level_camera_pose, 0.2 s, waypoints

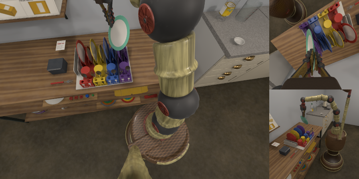R -133 418 596, 6 99 10, -96 3 30, 3. Base. Camera 837, 0 92 40, 100 0 0
R467604399506599510404503530003 B500500500

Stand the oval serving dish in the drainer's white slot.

R454598395499599515402496519000
